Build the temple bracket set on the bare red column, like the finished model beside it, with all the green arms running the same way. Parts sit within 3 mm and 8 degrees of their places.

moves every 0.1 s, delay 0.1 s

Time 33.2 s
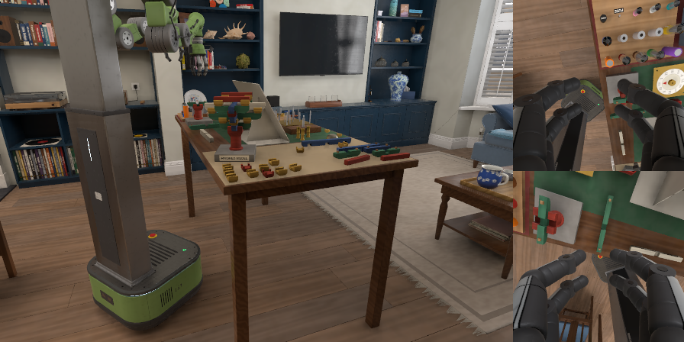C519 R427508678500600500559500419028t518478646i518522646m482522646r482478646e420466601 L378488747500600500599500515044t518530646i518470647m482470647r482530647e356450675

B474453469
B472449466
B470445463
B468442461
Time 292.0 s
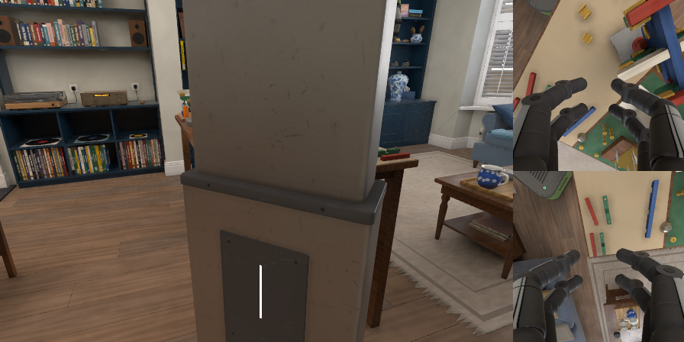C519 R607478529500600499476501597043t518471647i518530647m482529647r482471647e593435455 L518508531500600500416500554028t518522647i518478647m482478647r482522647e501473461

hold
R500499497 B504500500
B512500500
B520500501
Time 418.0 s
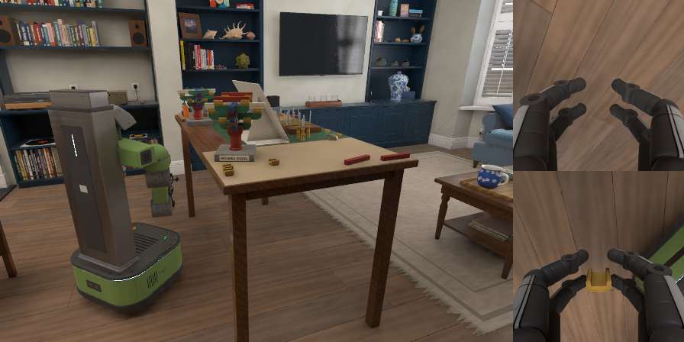C519 R349704712500600501522500402022t518481647i518519647m482520647r482480647e368662641 L246688770501600500424500565031t518523646i518477646m482477647r482523647e269649701

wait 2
Rm500478492
Rr500522491
hold
R501499499
Rr500523491
Rm500477492
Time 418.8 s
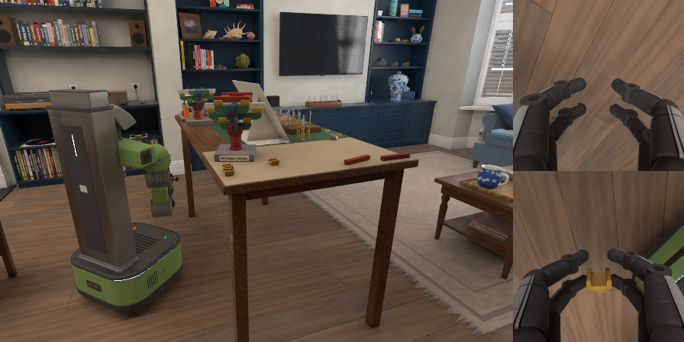C519 R349704712500600500522501402022t518481647i518519647m482520647r482480647e368662640 L246688770501600500424500565031t518523646i518477646m482477647r482523647e269649701

Rm500477491
L500498499
R500497499 L500496499
R500494499 L500493499
R500490500m500476491e500488501 L501489500e500490501
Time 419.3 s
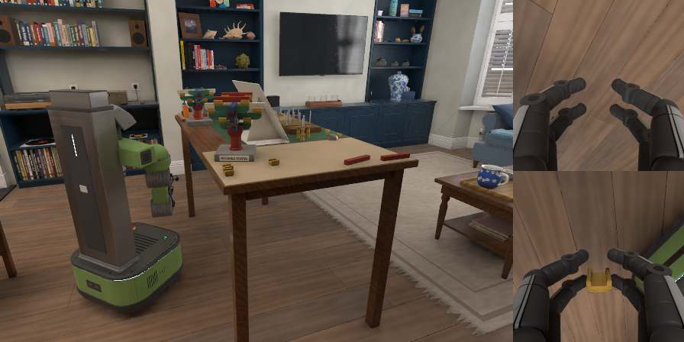C519 R349702712500600501522501402022t518481647i518519647m482520647r482480647e368662640 L246687770501600500424500565031t518523646i518477646m482477647r482523647e269648701

R500487500e500484501 L501486500e500486500
R500483500m500476490e500482501 L500483499e500484500
R500482499r500524491e500482501 L500482499e500483500
R500477499r500524490e500478501 L500478499e500479501
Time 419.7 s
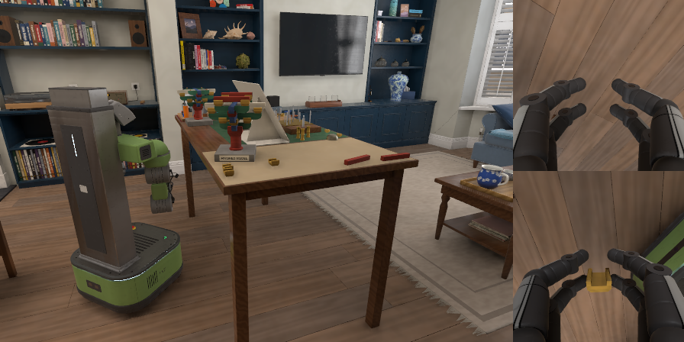C519 R349696712500600500522500402022t518481647i518519647m482520647r482480647e368654640 L246680771501600500424500564031t518523646i518477646m482477647r482523647e269641701

R500474499e500476501 L501474499e500476501
R500472499m500475490e500474502 L500471499e500474501
R501472499e500474502 L500471499e500473501
R501474500e500475502 L500473499e500475501
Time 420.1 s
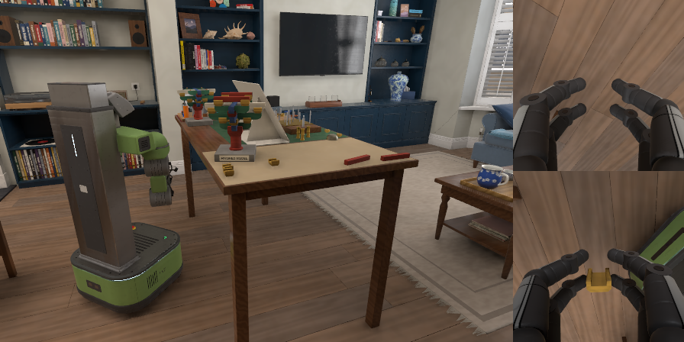C519 R349684712500600501522501402022t518481647i518519647m482520647r482480647e368643640 L246669770501600500424501565031t518523646i518477646m482477647r482523647e269630701

R500476500m500475489e500476502 L501475500e500477501
R500477499r500525490e500477501 L501477500e500478501
R500478499e500478501 L500477499e500478501
R501478499e500479501 L500477499e500479500
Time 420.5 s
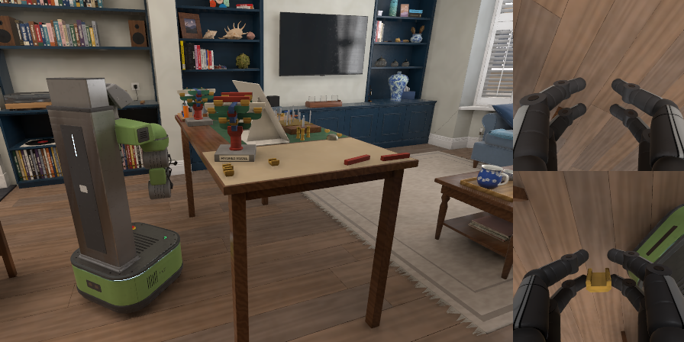C519 R349674712500600500522500402022t518481647i518519647m482520647r482480647e368633641 L247659771501600500424500565031t518523646i518477646m482477647r482523647e270620701

R501477499m500475489e500479502 L500477499e500479501
R500479499r500525489e500479501 L500478499e500479501
R500478499m500474489e500478501 L500477499e500479501
R500479499e500479502 L501478499e500480501
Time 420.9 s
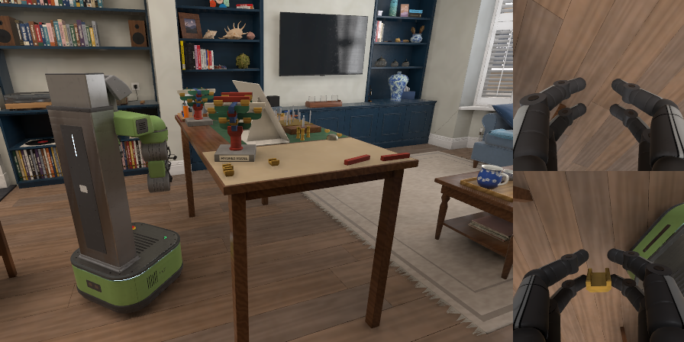C519 R349665712500600500522500402022t518481647i518519647m482520647r482480647e368624640 L246649771501600500424500565031t518523646i518477646m482477647r482523647e269610701

R500479500r500526489e500480502 L501479499e500480501
R500480500e500480502 L501480499e500481501
R501479499e500480501 L500479499e500480501
R501480499e500480501 L500479499e500480501
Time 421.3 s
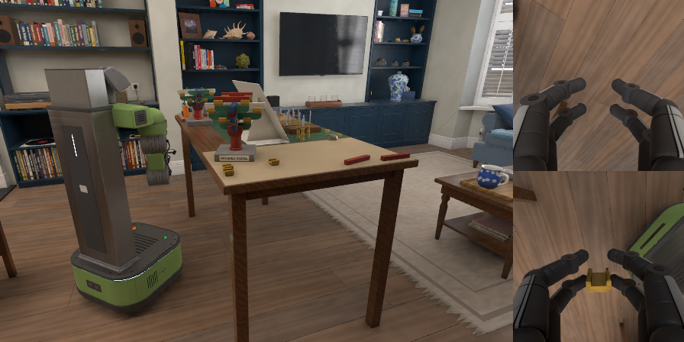C519 R349656712500600500522500402022t518481647i518519647m482520647r482480647e368615641 L247641771501600500424500565031t518523646i518477646m482477647r482523647e270602701

R500480499m500474488e500480501 L500478499e500480501
R500480499e500480501 L500479499e500481501
R500479499e500480501 L500479499e500481501
R501479499r500527488e500481502 L501480499e500481501
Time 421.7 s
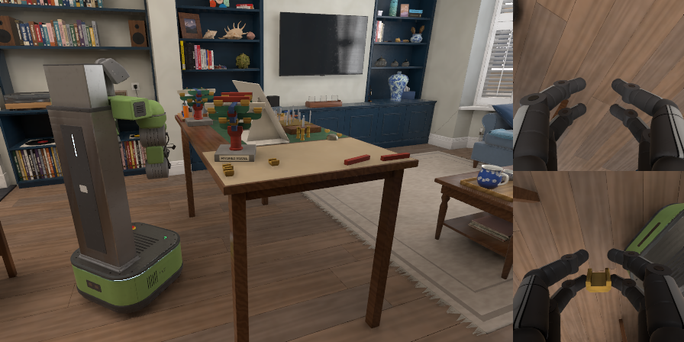C519 R349649712500600500522500402022t518481647i518519647m482520647r482480647e368608640 L246633771501600500424500565031t518523646i518477646m482477647r482523647e269595701

R501480499m500473488e500481502 L501480499e500481501
R500480499e500481502 L501480499e500481501
R500480499e500481502 L500480499e500482501
R500481499e500481502 L500480499e500482501
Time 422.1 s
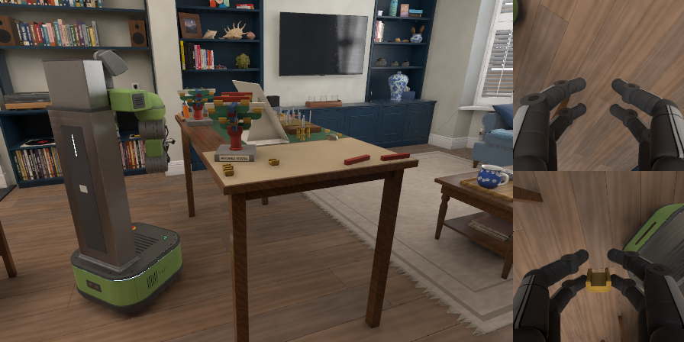C519 R349639712500600500522500402022t518481647i518519647m482520647r482480647e368598641 L246624771501600500424500565031t518523646i518477646m482477647r482523647e270585701

R500481499e500481501 L500480499e500482501
R500481499r500528488e500482502 L501480499e500482501
R501482499e500482502 L501481498e500483501
R501482499e500482502 L500482498e500483501
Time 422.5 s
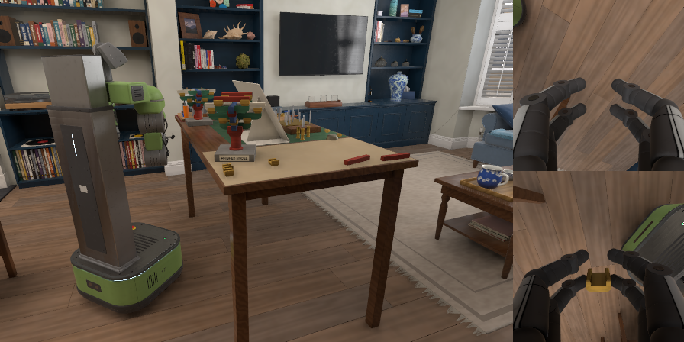C519 R349631712500600500522500402022t518481647i518519647m482520647r482480647e368590640 L247616771501600500424500565031t518523646i518477646m482477647r482523647e270577701

R500483499e500483501 L500483499e500483501
R500482499r500528487e500483502 L501482499e500483501
R501482499e500483502 L501481499e500483501
R501482499m500472488e500483502 L500481499e500483501
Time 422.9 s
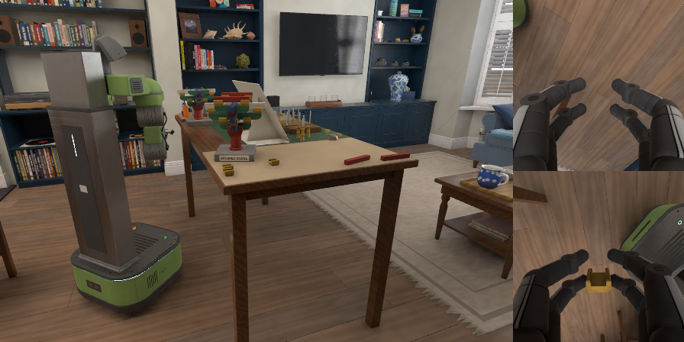C519 R349624712500600500522500402022t518481647i518519647m482520647r482480647e368583640 L247608771501600500424500565031t518523646i518477646m482477647r482523647e270570701

R500483499e500483502 L500482499e499484501
R500483499r500529487e500483502 L500483499e500484501
R500483499e500483502 L501483499e500484501
R501483499e500483502 L501482499e500484501
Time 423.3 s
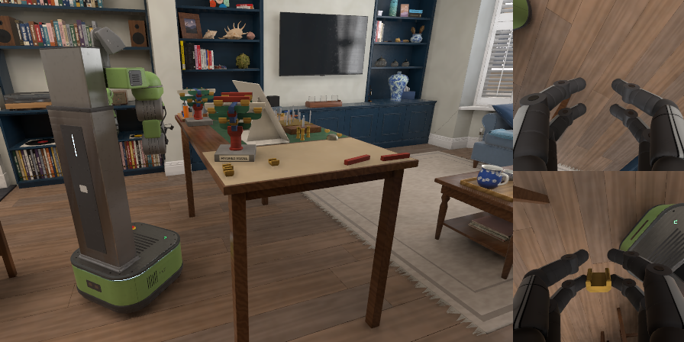C519 R349617712500600500522500402022t518481647i518519647m482520647r482480647e368575640 L246601771501600500424500564031t518523646i518477646m482477647r482523647e269562701

R501483499e500484502 L501482498e500484501
R501483499e500484502 L500483498e500485501
R500484499e500484502 L500484499e499485501
R500486499m500472487e500485501 L500485499e500486501
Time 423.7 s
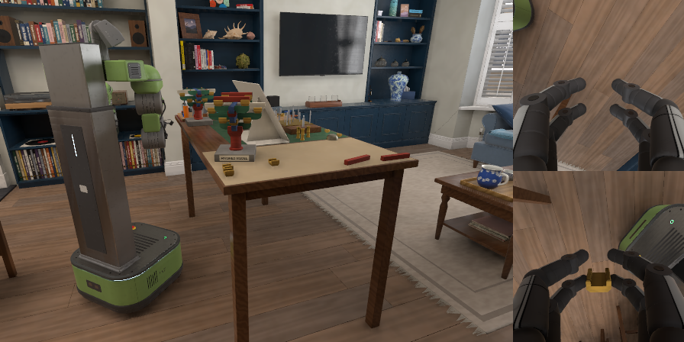C519 R349610713500600500522500402022t518481647i518519647m482520647r482480647e368569641 L246594771501600500424500565031t518523646i518477646m482477647r482523647e269556701

R500489499r500529486e500488501 L501488499e500489500
R501493499e500492501 L501493499e500493500
Rm500471487r500530486e500496501 L501496499e500496501
Le500500501
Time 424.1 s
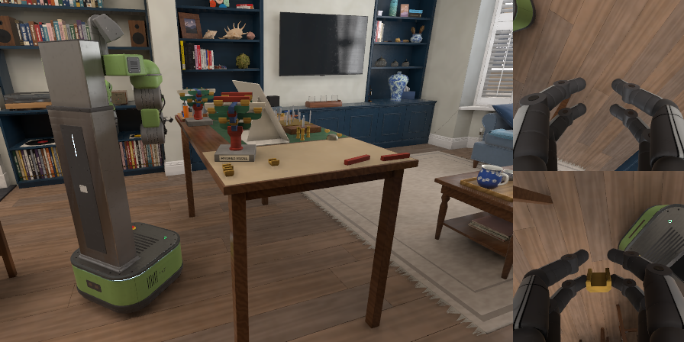C519 R349607713500600500522500402022t518481647i518519647m482520647r482480647e368565640 L246591771501600500424500564031t518523646i518477646m482477647r482523647e270552701

Re500500501 Le500500501
R500498498e500499501 Le500499501
Re499500502
hold
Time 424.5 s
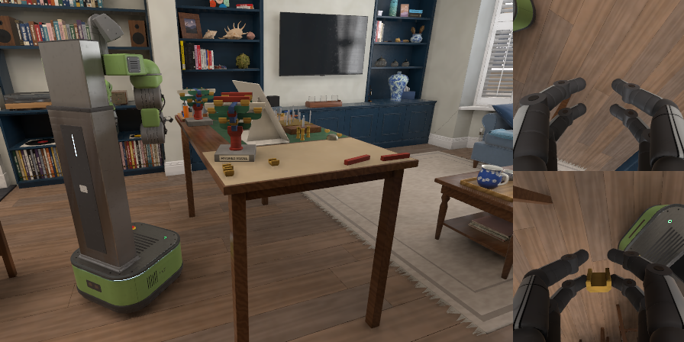C519 R349607712500600500522500402022t518481647i518519647m482520647r482480647e368565640 L247591771501600500424500565031t518523646i518477646m482477647r482523647e270552701

hold
Rr500530486
R501498499 L500497498
R501495499m500470487e500495502 L500494498e500496501
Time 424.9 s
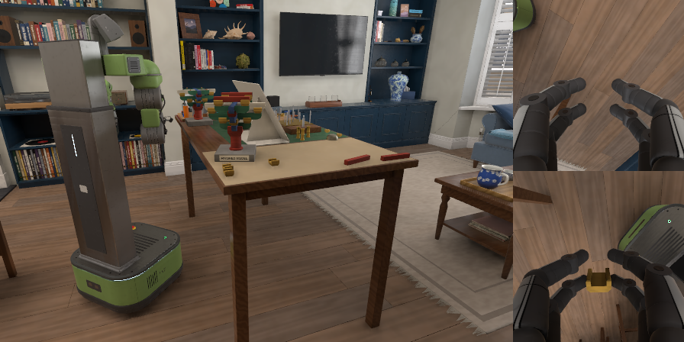C519 R349607712500600500522500402022t518481647i518519647m482520647r482480647e368565640 L246591771501600500424500565031t518523646i518477646m482477647r482523647e270552701

R500491499e500491502 L500491499e500492501
R500488499e500488502 L501488499e500489501
R500486499m500470486r500531486e500486502 L501485499e500487501
R501482499e500483502 L501481499e500483501
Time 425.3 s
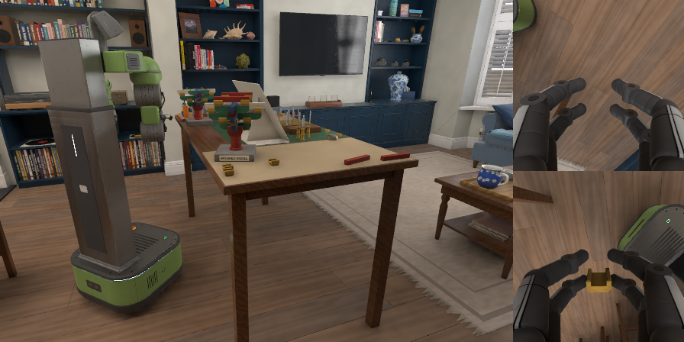C519 R349602712500600500522500402022t518481647i518519647m482520647r482480647e368560640 L246587771501600500424500565031t518523646i518477646m482477647r482523647e270547701

R501479499e500480502 L500478499e500480501
R501477499e500478502 L500476498e500478501
R500474498e500476502 L500474498e500476501
R500472498m500469486r500531485e499474502 L501472498e500475501
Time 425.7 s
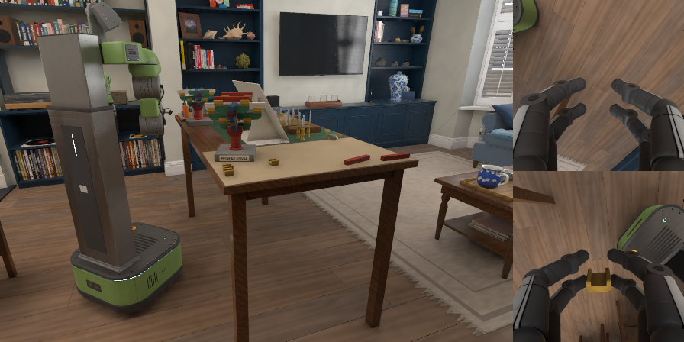C519 R349592712500600500522500402022t518481647i518519647m482520647r482480647e368551640 L246577771501600500424500565031t518523646i518477646m482477647r482523647e270538701

R500475499e500475502 L501474499e500476502
R501477499e500477502 L501476499e500477502
R501478499e500478502 L501478499e500478501
R501477499m500469485e500477502 L501476498e500478501
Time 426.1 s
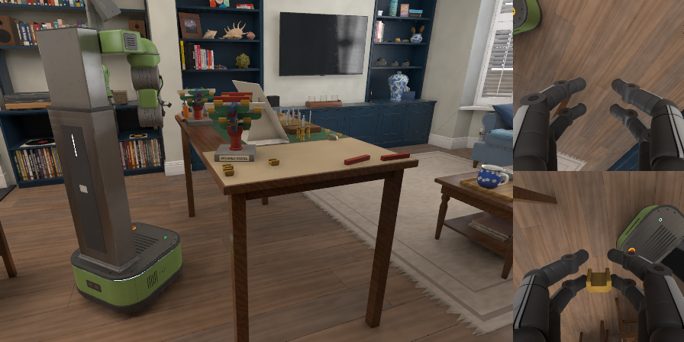C519 R349582713500600500522500402022t518481647i518519647m482520647r482480647e368541640 L246566771501600500424500565031t518523646i518477646m482477647r482523647e270527701

R500476499e500477502 L500476498e500478501
R500477498e500478502 L500476498e499478501
R500477498e500478502 L500477499e500478501
R501478499r500532485e500479502 L501478499e500479501
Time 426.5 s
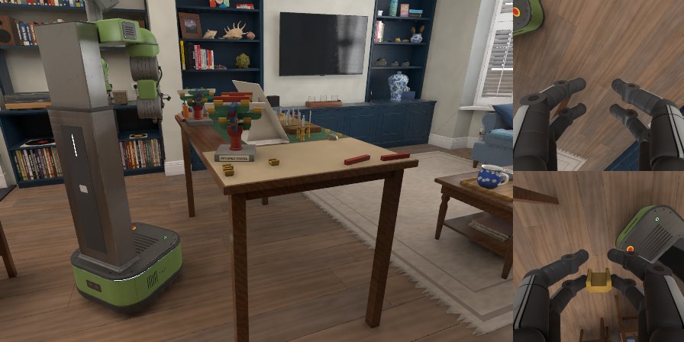C519 R349572712500600500522500402022t518481647i518519647m482520647r482480647e368531640 L246556771501600500424500565031t518523646i518477646m482477647r482523647e269517701

R501479499e500480502 L501479499e500480501
R501481499m500468485e500480502 L501480498e500481501
R500478498e500479502 L501477498e500479501
R500478498e500479502 L500477498e499479501
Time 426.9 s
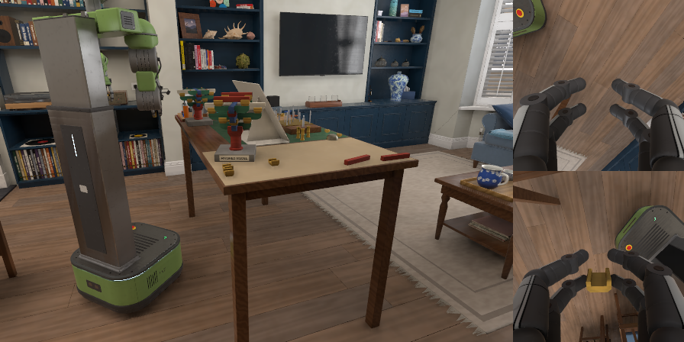C519 R349563713500600500522500402022t518481647i518519647m482520647r482480647e368522640 L246547771501600500424500565031t518523646i518477646m482477647r482523647e270508701

R500479498e500479502 L500478498e499480502
R501480499e500480502 L501480499e500481502
R501479499m500468484e500480502 L501479499e500481502
R501479499e500480502 L501479498e500480501
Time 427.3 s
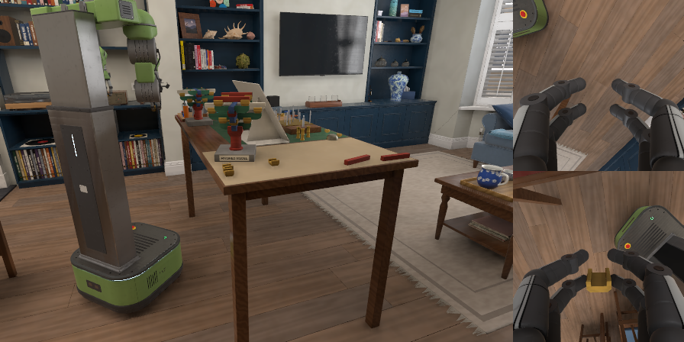C519 R349554713500600500522500402022t518481647i518519647m482520647r482480647e368513640 L246539771501600500424500565031t518523646i518477646m482477647r482523647e270500701

R500479499e500480502 L500479498e500480501
R500480498e500480502 L500479498e499481502
R501481498e500481502 L501479499e499481502
R501480498r500533484e500481502 L501480499e500481501
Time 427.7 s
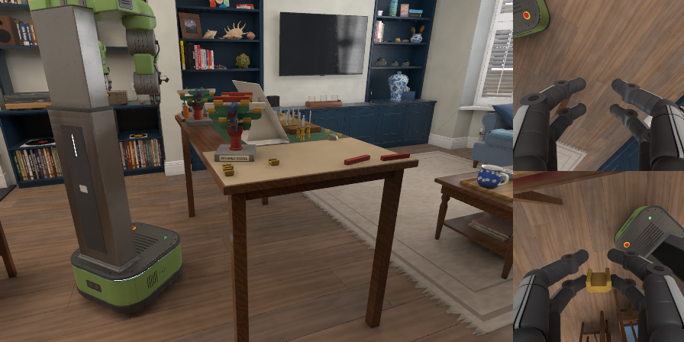C519 R349546712500600500522500402022t518481647i518519647m482520647r482480647e368505640 L246530771501600500424500565031t518523646i518477646m482477647r482523647e270491701

R501480499e500480502 L501480498e500481501
R500480499m500467484e500480502 L501480498e500481501
R500481499e500481502 L501480498e500482501
R501482498e500482502 L500481498e499483502
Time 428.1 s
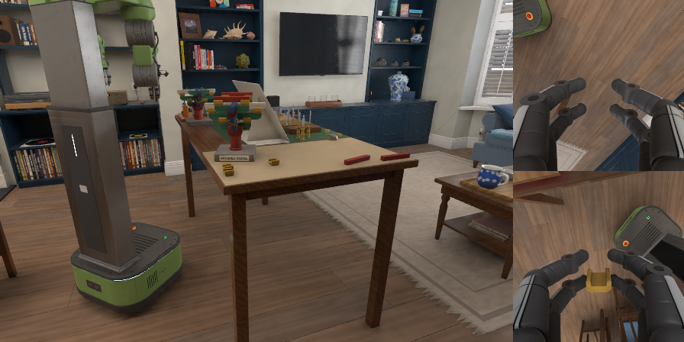C519 R349537713500600500522500402022t518481647i518519647m482520647r482480647e368496640 L247522771501600500424500565031t518523646i518477646m482477647r482523647e270483701

R501482498e500483502 L500481498e499483502
R501482498e500483502 L501481498e500482502
R501482499e499482502 L501482499e500483501
R501481499e499482502 L501481499e500482502
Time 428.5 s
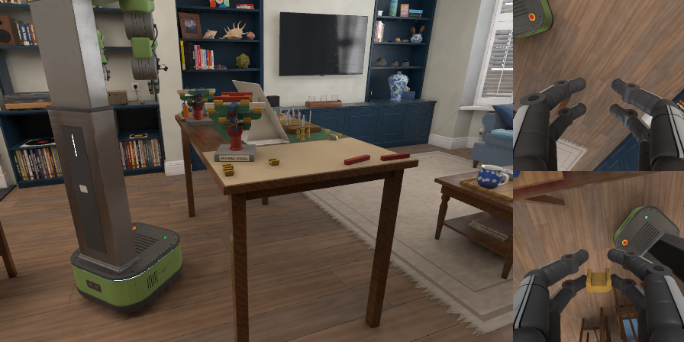C519 R349530713500600500522500402022t518481647i518519647m482520647r482480647e368489640 L246514771501600500424500565031t518523646i518477646m482477647r482523647e270476701

R500482498e499483502 L501482498e500483501
R500482498e499483502 L501482498e500483501
R501482498r500534484e500483502 L500482498e499483502
R501482499m500467483e500483502 L500481498e499484502
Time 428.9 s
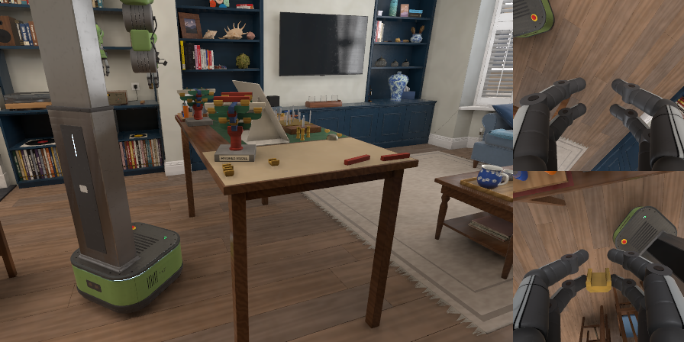C519 R349522713500600500522500402022t518481647i518519647m482520647r482480647e368481640 L246507771501600500424500565031t518523646i518477646m482477647r482523647e270468701

R500484498e500484502 L501483498e500485502
R500485498m500466483e499485502 L501484498e500485501
R501485498e500485502 L501484498e500485501
R501484499e500484502 L501484498e499485502
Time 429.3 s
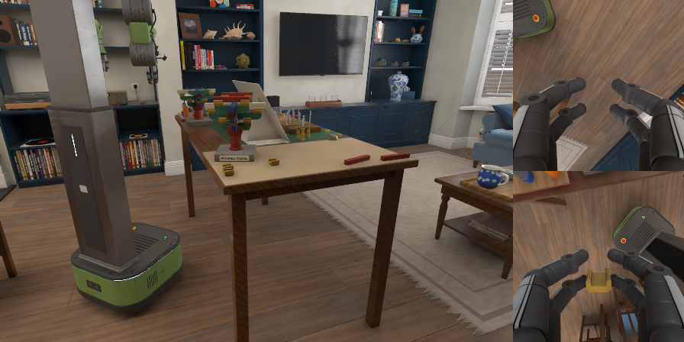C519 R349516713500600500522500402022t518481647i518519647m482520647r482480647e368475640 L246500771501600500424500565031t518523646i518477646m482477647r482523647e270461701

R501484499e500484502 L501484498e499485502
R501485498r500534483e500485502 L501484498e499485502
R501487498e500486501 L500486498e500487501
R501490498e500489502 L500490498e500489501
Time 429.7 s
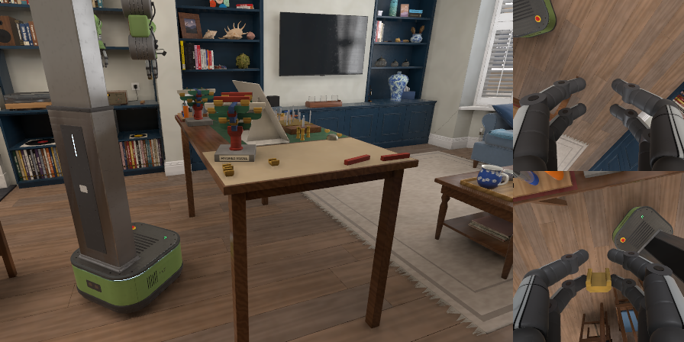C519 R349510713500600500522500402022t518481647i518519647m482520647r482480647e368468640 L246494771501600500424500565031t518523646i518477646m482477647r482523647e270455701

R500493498e500493502 L501493498e500493501
Le500498502
Re500498502 Le500500502
R501499499r500535483
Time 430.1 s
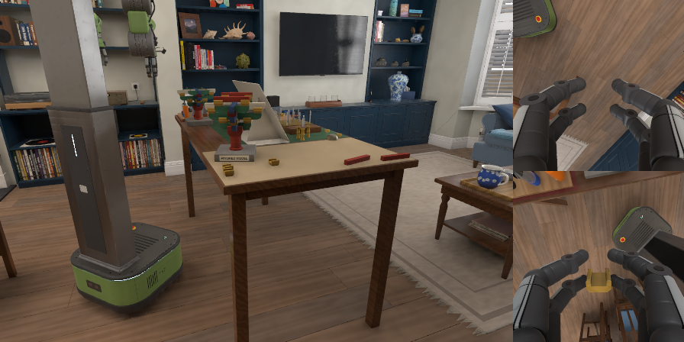C519 R349508712500600500522500402022t518481647i518519647m482520647r482480647e368467640 L246493771501600500424501564031t518523646i518477646m482477647r482523647e270454700

Re500499502 Le500499501
hold
B499499499
B494493489
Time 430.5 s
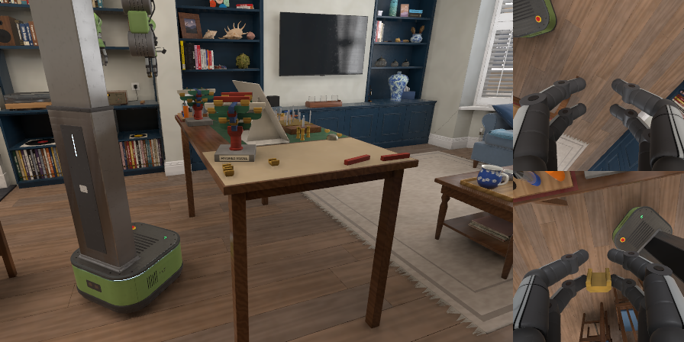C519 R349508713500600500522500402022t518481647i518519647m482520647r482480647e369466640 L247493771501600500424500565031t518523646i518477646m482477647r482523647e270453700

Rm500465483 L501498498 B484483472
B474474456
B470469449
B472471452
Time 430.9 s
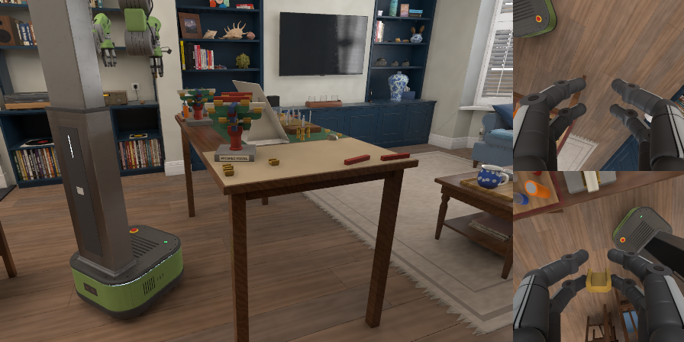C519 R366509697500600500510500401022t518481647i518519647m482520647r482480647e378466621 L271493767501600500431501573031t518523646i518477646m482477647r482523647e286453693

B480479465
Rm500465482 B491491485
hold
Rr500535482
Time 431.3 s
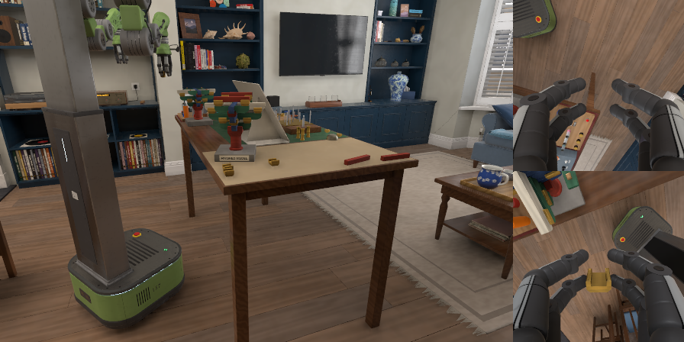C519 R376507684499600502504502400022t518481647i518519647m482520647r482480647e381466612 L286491759500600501436499577031t518523646i518477646m482476647r482523647e295453689

hold
hold
hold
hold
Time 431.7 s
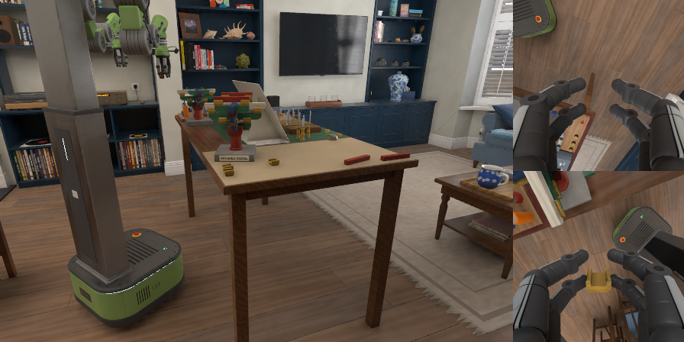C519 R374509688500600500504500400022t518481647i518519647m482520647r482480647e381466612 L283494764501600500436501577031t518523646i518477646m482476647r482523647e294453689

hold
hold
hold
R498501503 L498502503
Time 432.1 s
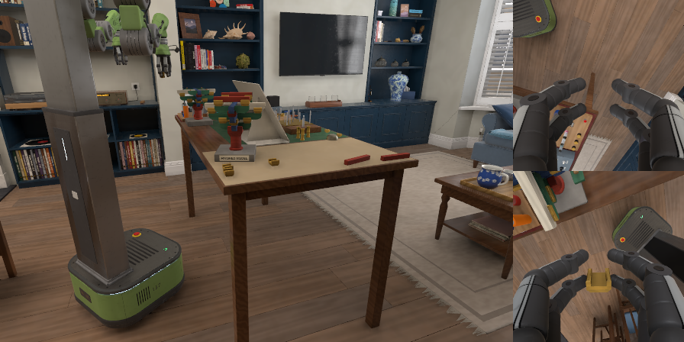C519 R375508686500600501504501400022t518481647i518519647m482520647r482480647e381466612 L284493762501600500436500577031t518523646i518477646m482476647r482523647e294453689

hold
hold
L503496494
hold
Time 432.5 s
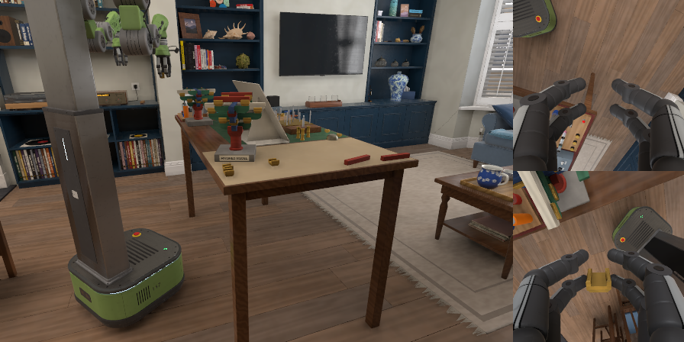C519 R374508687500600500504500400022t518481647i518519647m482520647r482480647e381466612 L284493762501600500436501577031t518523646i518477646m482476647r482523647e294453689

hold
hold
hold
hold
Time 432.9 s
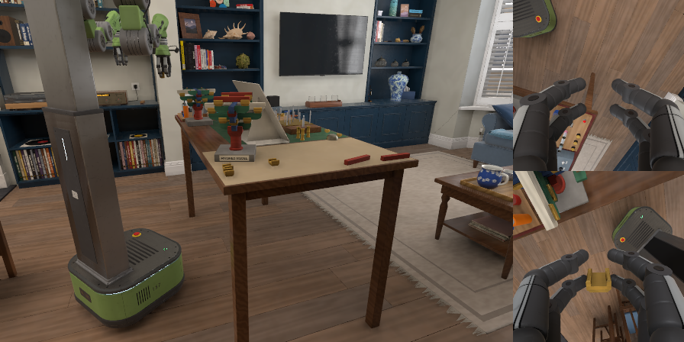C519 R374508687500600500504500400022t518481647i518519647m482520647r482480647e381466612 L284493762501600500436501577031t518523646i518477646m482476647r482523647e295453689

hold
hold
hold
R501499498
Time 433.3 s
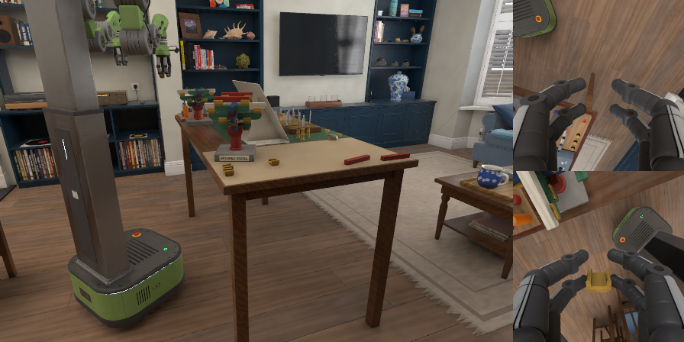C519 R375508687500600501504501400022t518481647i518519647m482520647r482480647e381466612 L284493762501600500436500577031t518523646i518477646m482476647r482523647e295453689

hold
hold
hold
hold
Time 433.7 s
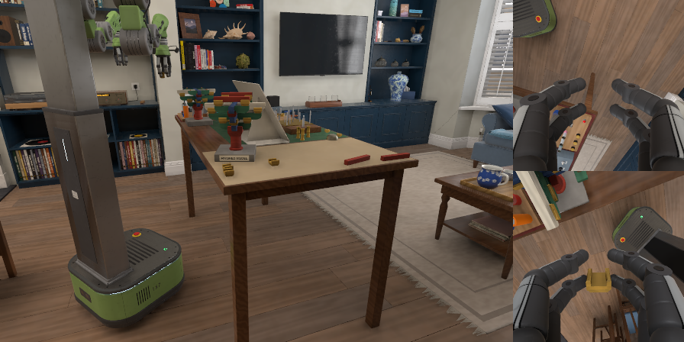C519 R375508687500600500504500400022t518481647i518519647m482520647r482480647e381466612 L284493762501600500436500577031t518523646i518477646m482476647r482523647e295453689

hold
R510500496
R522502493
R536505491500500499500
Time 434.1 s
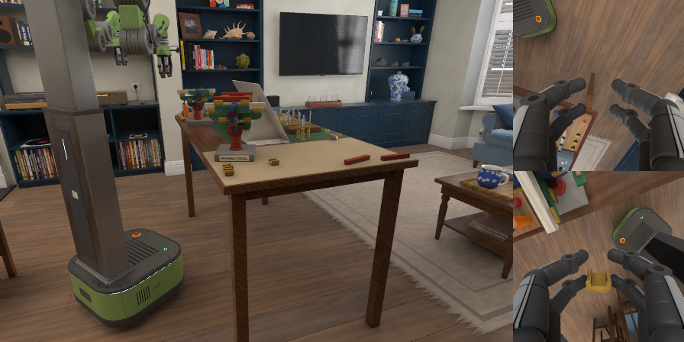C519 R379509686500600500504500400022t518481647i518519647m482520647r482480647e383467610 L284493762501600500436501577031t518523646i518477646m482476647r482523647e295453689

R548506489
R555507488500500498500
R558507487
R560507486500500498500
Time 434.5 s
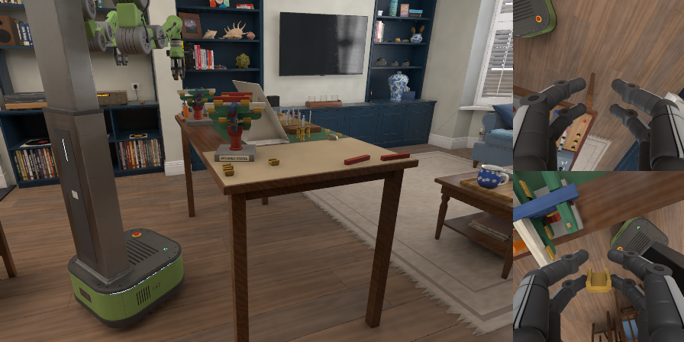C519 R401512680502600501504500400022t518481647i518519647m482520647r482480647e390469605 L284493762501600500436501577031t518523646i518477646m482476647r482523647e295453689

R558507487500500498500
R551507488500500498500
R543508488500500497500
R530513484501500493500
